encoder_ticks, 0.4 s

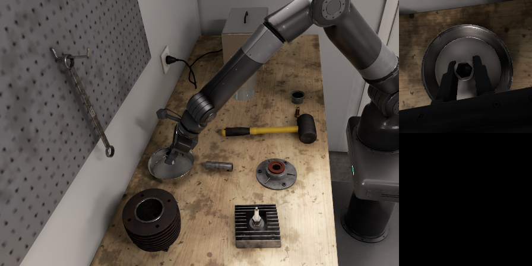R joints -18 34 9 96 -37 20 45, 722 265 918, 56 10 -82, 18 -98 0, 25. Camera 381 945 1658, 24 -71 -66, -97 -22 -12
1849,2434,2145,3142,1625,2273,2558,25

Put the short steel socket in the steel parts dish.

1830,2452,2121,3145,1615,2257,2579,0
